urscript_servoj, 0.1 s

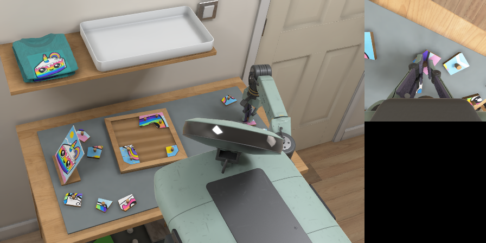R joints 79 96 -85 66 -86 96 -125, 668 -457 39, 0 0 -100, -92 -38 0, 9. Torso joints 582. Base. Camera -504 512 1463, 62 -34 -71, -40 -91 9
servoj([1.3858, 1.6761, -1.4906, 1.1586, -1.5060, 1.6833, -2.1825])
rq_move(235)
set_torso([0.582])
set_base([0.000, 0.000, 0.0000])

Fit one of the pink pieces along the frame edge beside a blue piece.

servoj([1.3782, 1.7062, -1.4738, 1.1538, -1.4855, 1.7104, -2.1402])
rq_move(242)
